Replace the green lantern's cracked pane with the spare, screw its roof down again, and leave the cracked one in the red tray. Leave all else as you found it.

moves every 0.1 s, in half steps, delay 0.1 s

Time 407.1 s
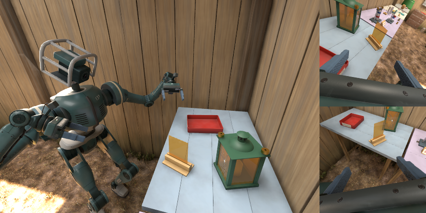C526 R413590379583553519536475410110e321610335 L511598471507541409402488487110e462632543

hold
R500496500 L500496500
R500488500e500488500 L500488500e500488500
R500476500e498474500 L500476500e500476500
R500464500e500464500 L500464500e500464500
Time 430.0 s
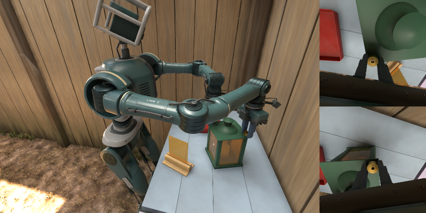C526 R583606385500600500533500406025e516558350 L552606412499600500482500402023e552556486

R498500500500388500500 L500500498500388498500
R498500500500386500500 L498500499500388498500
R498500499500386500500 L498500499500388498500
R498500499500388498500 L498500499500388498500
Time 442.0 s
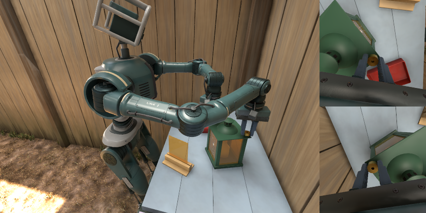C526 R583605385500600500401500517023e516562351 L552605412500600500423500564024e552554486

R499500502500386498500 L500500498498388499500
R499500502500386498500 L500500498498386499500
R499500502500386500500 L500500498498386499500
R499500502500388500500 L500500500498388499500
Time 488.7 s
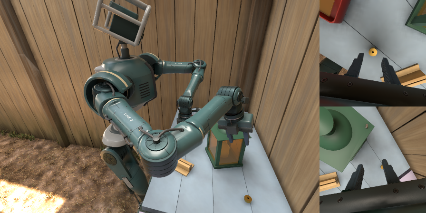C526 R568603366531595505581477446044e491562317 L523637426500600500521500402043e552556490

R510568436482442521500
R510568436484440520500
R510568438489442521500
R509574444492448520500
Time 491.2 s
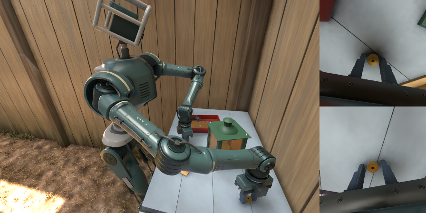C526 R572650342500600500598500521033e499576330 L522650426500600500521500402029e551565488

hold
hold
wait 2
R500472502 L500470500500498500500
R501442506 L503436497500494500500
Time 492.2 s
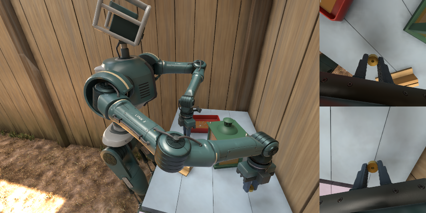C526 R573635346500600500598500521023e500569327 L525633424500600500535500406023e552555491

R514418560 L541398480500446500500
R517414562 L542398480500444500500
R517420564 L548406476500444500500
R518422568 L555412471500444500500
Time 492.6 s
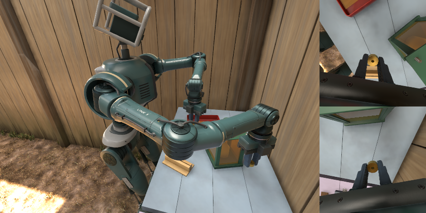C526 R576617358500600500598500521023e505562331 L534611420500600500568500427023e552544492

R521426571 L564420466500446500500
R521428573 L568436465500450498500
R519434574 L554474475500464498500
R519444570 L533510484500478498500
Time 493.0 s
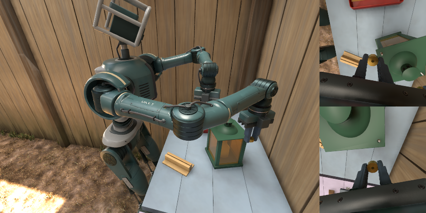C526 R580600374500600500598500521023e512554341 L547594414499600500591501460023e551536488

R514478552 L515518492500490500500
R509510531
R503518512
R500508502502498500500 L500500500500500498500
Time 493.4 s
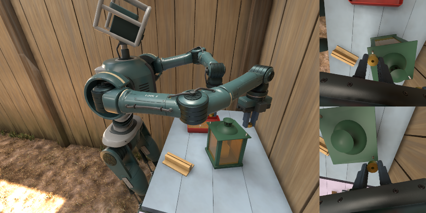C526 R583595385500600499598500521023e517551350 L552596412499600500595501469023e551537486

R500500500
R500498500500500500500
R500502500 L498502500
R500518498500498500500 L498518500500498500500
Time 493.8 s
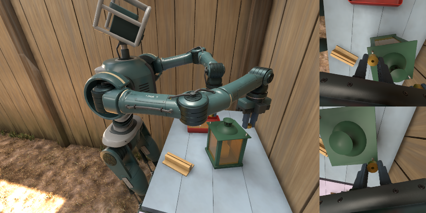C526 R583596385500600500598500521023e517551350 L552596411500600500595500469023e551537486

R500534498500496500500 L500532500500496500500
R500536498 L500534500
R500528500 L500528498
R500522500 L498524500
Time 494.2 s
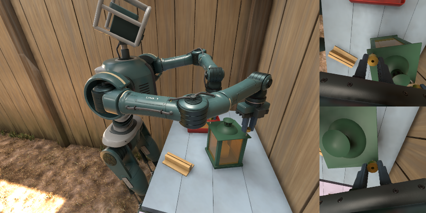C526 R583601385500600500597500523023e516554349 L551601411500600500596500471023e551539486

R500522500500508500500 L500520500500508500500
R500516500500546502500 L500514500500546502500
R500504500500586502500 L500506498500588502500e500500502
R498504500500608502500 L498502499500608500500
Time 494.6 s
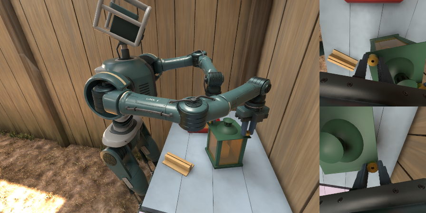C526 R583605385500600500600500509023e516556349 L552605412500600500591500458023e551542486

R498504500500614502500 L498502499500612502500
R500504500500614502500 L498502499500612502500
R500504500502612501500 L498502499502614501500
R500504500502612501500 L498502499502614501500
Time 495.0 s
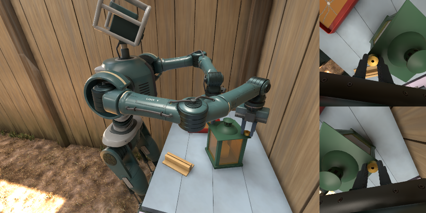C526 R583605385501600500582499442023e516556349 L551605412501600500542499409023e552542486

R500504500502614501500 L498502499502614501500
R500504500502614501500 L500502498502612501500
R500504500502614501500 L500502498502612501500
R500504500502614501500 L500502498502614501500
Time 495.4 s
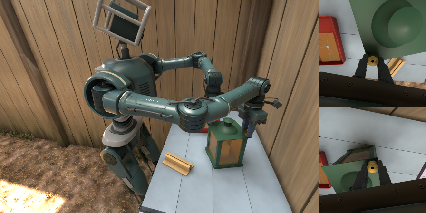C526 R583605385501600499502499400023e516557349 L551605412500600499452499412023e552544486

R500504500502614501500 L498502499502614501500
R500504500502612501500 L498502499502612501500
R500504500502612501500 L498502499502614500500
R500504498502614501500 L497502497502614500500
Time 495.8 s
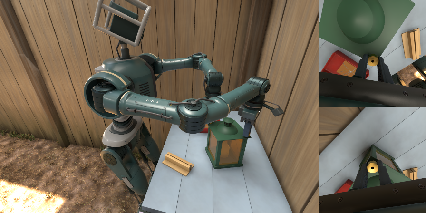C526 R583605385501600499428500431023e516558350 L552605412500600499403500476023e552545487

R500504498502614501500 L497502497502612501500
R500504498502614501500 L497502497502614501500
R500504498502614501500 L497502497502614500500e500494498
R500504498500612502500 L498502499502614501500
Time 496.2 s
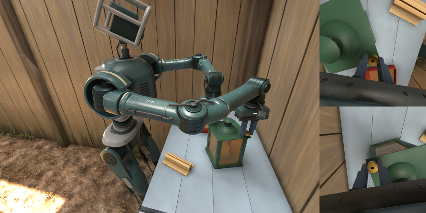C526 R583605385501600500400501508023e516559350 L552605412500600499417500556023e552546487

R500504498500606502500 L498502499502606501500
R500502498500568502500 L498502499502566501500
R500502498500526502500 L498502499502524501500
hold
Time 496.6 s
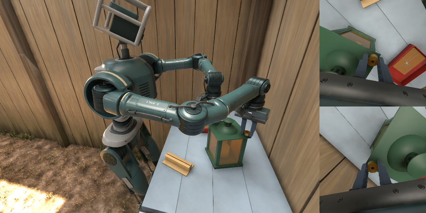C526 R583605385501600499428501570023e516560350 L552605412500600499472501596023e552546487

hold
R500504498500454502510 L498502499500454500510
R500504498500406500500 L498502499500408500500
R500504498500386500500 L498502499500388500500
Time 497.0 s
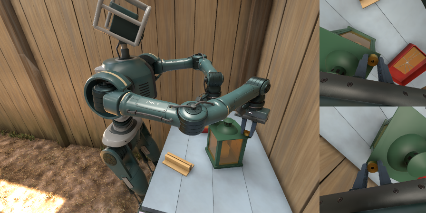C526 R583605385500600499422501562023e516560351 L552605412500600499463501593025e552546487

R500498502500388500500 L500500500500386500500
R499496502500388500500 L500498502500386500500
R499498502500386500500 L500498500500386498500
R500500500500386500500 L500500500500388498500
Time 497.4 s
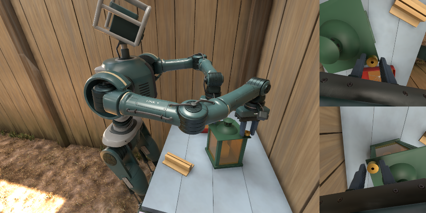C526 R583605385500600500401500484033e516559350 L551605412500600500406500535033e552546486

R500500500500388498500 L500500500498388499500e500492498
R500500500501388498500 L500500502498388500500
R500500500500386500500 L500500500500386500500
R500500500500388500500 L500500500500386500500
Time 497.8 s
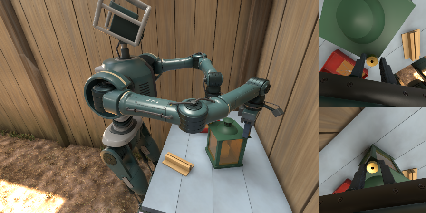C526 R583605385500600500437500422033e516557349 L551605411500600500407500464033e552545486

R500500500500388498500 L500500500500388498500
R500500498500386498500 L500500500500388498500
R500500500500388500500 L500500500500388498500e499490496
R500500500500388500500 L500500500498386499500
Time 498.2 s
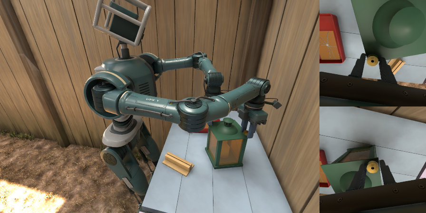C526 R583605385500600500515500401033e516556349 L551605412500600500464500407033e552544486

R500500502500388498500 L500500500498388499500
R500500500501386498500 L500500502500388500500
R500500500500388500500 L502500500500388500500
R500500500500388500500 L500500500500386498500
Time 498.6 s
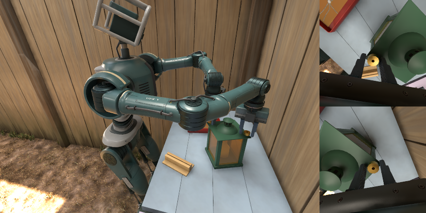C526 R583605385500600500583500445033e516555349 L551605412500600500544500410033e552543486

R500498500500402500467 L500500500500402498467e499486502
R500500498500480500500 L500500500500480500500
R500500500500562500500e500512502 L500500498500562502500
R500502500500604502500 L498500500500604502500
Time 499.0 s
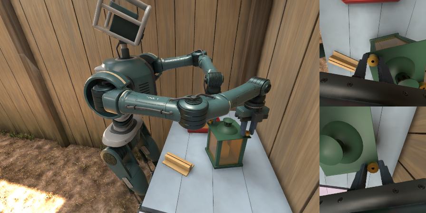C526 R583605385500600500600500508025e516554349 L551605412500600500590500457024e551541486

R498502500500614502500 L498500500500614502500
R498502500500614502500 L498500500502614501500
R498502500500612502500 L498500500502614501500
R498502500500612502500 L498500500502612501500
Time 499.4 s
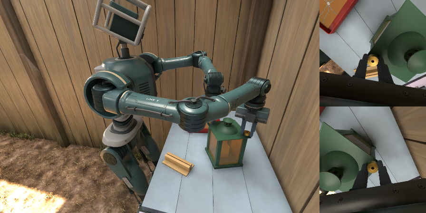C526 R583605385500600500582500442023e516556349 L551605412500600500542500409023e552542486

R498502500500612502500 L498500500502612501500
R498502500500612502500 L498500500502612501500
R498502500502614501500 L498500500504614501500
R498500500502614501500 L498500499504614501500
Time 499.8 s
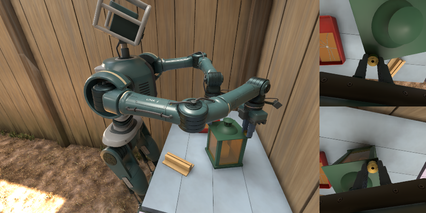C526 R583605385501600499502499400023e516557350 L551605412500600499452499412023e552544487

R498500500502614501500 L498500499504614501500
R498500500502612501500 L498500499502612501500
R498500500502612501500 L498500499502612500500
R500500500502614501500 L498500499502614500500
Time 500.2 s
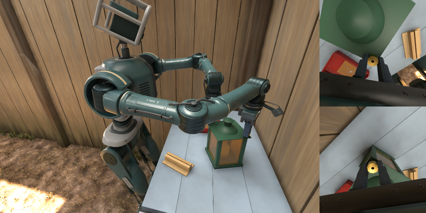C526 R583605385501600499427500431023e516558350 L552605412500600500403500477023e552545486

R500500500502612501500 L498500499502614501500
R500500500502612501500 L498500499502612501500
R500500500502612501500 L498500499502612501500
R500500500502612501500 L498500499502612501500
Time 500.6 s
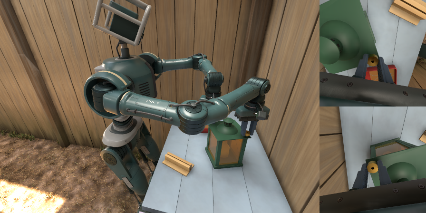C526 R583605385500600500400500508023e516559350 L552605412500600500417500556023e552546487

R500500500500598502510 L498500499502598501510
R500500500500522502500 L498500499500522502500
R498502500502438500500 L498500499500438500500e500492498
R500500500502396500500 L500500500500396500500
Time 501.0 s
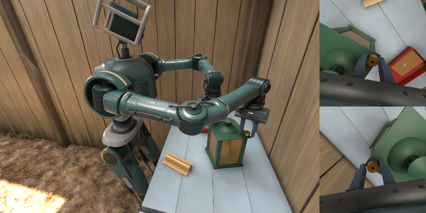C526 R583605385500600499419500559033e516560351 L551605412500600499460501592033e552547487

R500500500500386498500 L500500500500386500500
R500500502500386498500 L500500500500386500500
R500500500500388498500 L500500500500388498500
R500498498500388500500 L500500500500388498500
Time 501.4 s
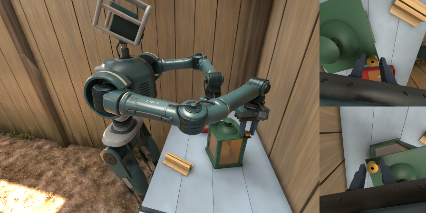C526 R583606385500600500401500484033e516559350 L551606411500600500406500535033e552546486

R500500500500386500500 L500500500500386498500e500492498
R500500500500386498500 L500500502498386499500
R500500500500386498500 L502500501498388499500
R500500500500388498500 L500500500500388500500
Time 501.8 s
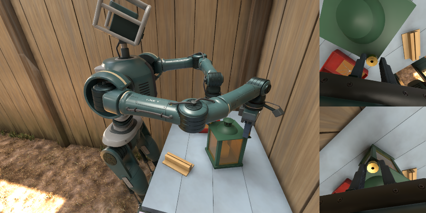C526 R583605385500600500437500422033e516557350 L551605411500600500407500464033e552545486

R500500500500388500500 L500500498500386500500e499492496
R500500498500388500500 L500500500500388498500
R500500500500388498500 L500500500498388499500
R500500502500388498500 L500500500498386500500
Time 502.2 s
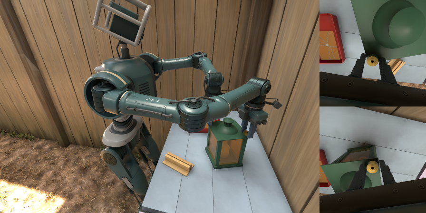C526 R583605385500600500525500403033e516556350 L551606411500600500473500404033e552544486

R500500500500386500500 L500500500500386500500
R500500500500386500500 L500500500500386500500e499490496
R500500500501386498500 L500500500500388498500
R500500500501388498500 L500500502500388498500
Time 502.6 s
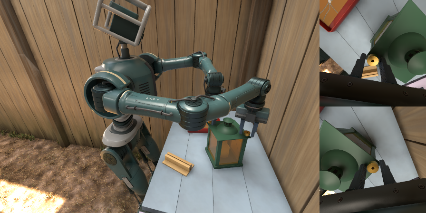C526 R583605385500600500589500454033e516555350 L551605411500600500554500416033e552543486

R500500500500402500467 L500500500500402498467
R500500500500480500500 L500500500500480500500
R500500500500562500500 L500500500500562502500
R498500499500604502500 L498500500500604502500
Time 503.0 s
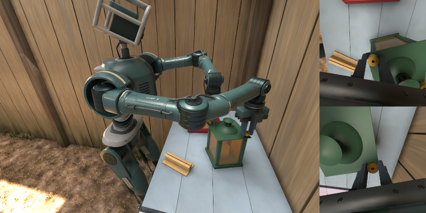C526 R583605385500600500600500508024e516555349 L551606412500600500590500457024e551542486

R498500499500612502500 L498500500500612502500
R498500500500614502500e500512502 L498500500502614501500
R498500500500614502500 L498500500502614501500
R498500500500614502500 L500500500502614501500
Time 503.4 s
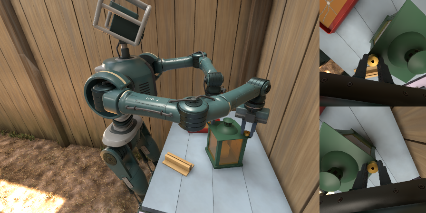C526 R583605385500600500575500434023e516556349 L551606412500600500533500405023e552543486

R498500500500614502500 L500500500502614501500
R498500500501612504500 L500500500502612501500
R498500500501612504500 L500500500502612501500
R498500500500612502500 L500500498502612500500
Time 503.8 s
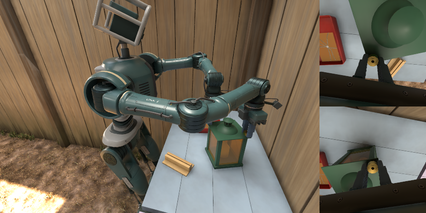C526 R583605385501600500502500400023e516557350 L551606412500600500452500413023e552545486

R498500500500614502500 L500500498502614500500
R498500500502612501500 L498500499502612500500
R498500500500612502500 L498500499502612500500e500496498
R498500500500614502500 L498500499502614501500
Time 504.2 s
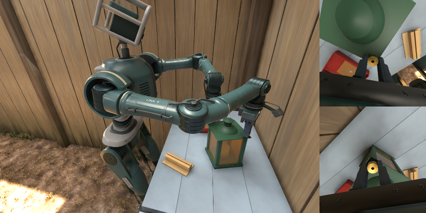C526 R583605385500600500427500431023e516558350 L552606412500600500403500476023e552546486

R498500500500614502500 L498500499502614501500
R500500500500612502500 L498500499502612501500
R500500500502612501500 L498500499500614502500
R500500500502614501500 L498500499500614502500
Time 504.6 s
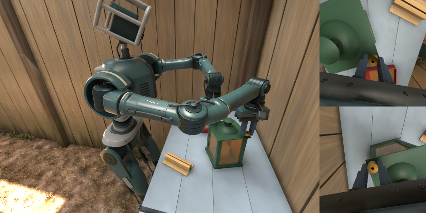C526 R583606385500600499400500508023e516559350 L552606412500600500417500556023e552546486

R500500500500606502500 L498500499502606501500
R500500500500566502500 L498500499502566501500
L498500499502526501500
R500500500502504500500
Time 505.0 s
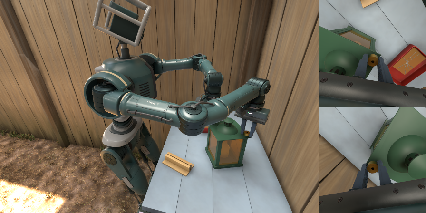C526 R583606385500600499427501568023e516560350 L552606412501600499470501595023e552547487

hold
hold
R500500500500454500510 L498500499500452500510
R500500500500408500500 L498500499500406500500
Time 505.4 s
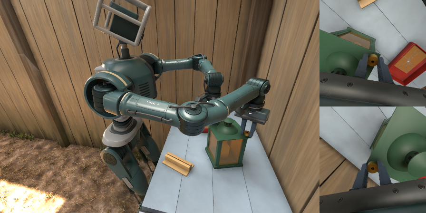C526 R583606385500600499430501571023e516560350 L552606412500600500475501597023e552547486

R500500500502388500500 L498500500500388500500e500490498
R500500500502388500500 L500500502500388500500
R500500500500388498500 L500500500500388500500
R500500500500388498500 L500500500500388500500
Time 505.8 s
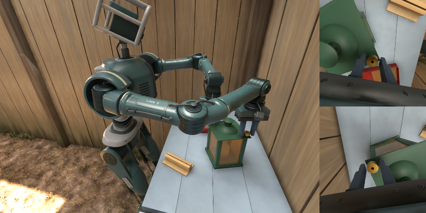C526 R583606385500600500400500494033e516559350 L551606412500600500411500545033e552546486

R500500500500388500500 L500500500498386499500
R500500500500388500500 L500500500498386499500
R500500500500386498500 L500500500500388498500
R500500500500386498500 L500500500500388500500e499490496
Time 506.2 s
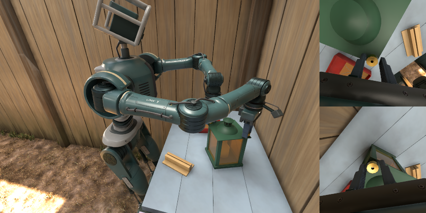C526 R583606385500600500437500422033e516558350 L551606412500600500407500464033e552546486

R500500500500388498500 L500500500500388498500
R500500500500388498500 L500500502500388498500
R500500500500386500500 L500498500498386499500
R500500500500388500500 L500500500498386500500
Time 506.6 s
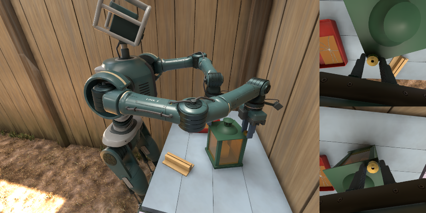C526 R583606385500600500515500401033e516557349 L551606412500600500464500407033e552544486

R500500500500388498500 L500500500500388500500
R500500500500386498500 L500500500500388500500
R500500500500386500500 L500500500500388498500
R500500500500388500500 L500500500500386498500e499488502
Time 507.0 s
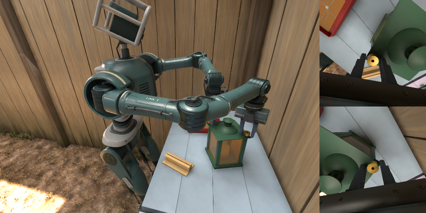C526 R583606385500600500583500445033e516556349 L551606411500600500544500410033e552543486

R500500500502388500500 L500500500500386498500
R500498500500402500467 L500500500498402500467
R500498498500478500500 L500500500498480500500
R498500500500562500500 L500500500500564500500
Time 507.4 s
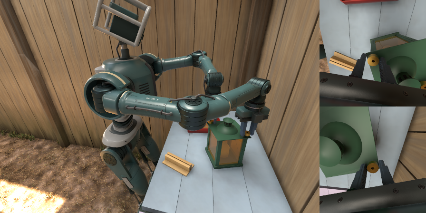C526 R583605385500600500599500513025e516555350 L551606412500600500592500462027e551542486

R498502500500606500500 L498500500502606501500
R498502500500614502500 L498500500502612501500
R498502500500614502500 L498500500502612501500
R498502500500614502500 L498500500502614501500
